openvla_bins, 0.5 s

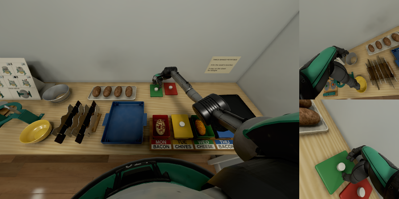R 62 -113 809, 1 64 77, -51 -66 55, 46, tips 15 16 124, 24 77 126, 7 77 126, -10 40 66, -22 39 60. L -483 -132 267, 0 64 77, 21 75 -63, 96, tips 15 12 123, 21 -106 124, 4 -106 125, -13 -107 122, -28 -104 102. Base. Head -12 50. Camera 608, 0 -63 -77

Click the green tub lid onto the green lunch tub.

126 133 133 128 125 128 121 128 128 128 128 128 128 128 128 128 128 128 128 128 128 128 128 128 128 128 128 128 255 128 128 128 128 128 128 128 128 128 128 128 128 128 128 128 128 128 128 128 128
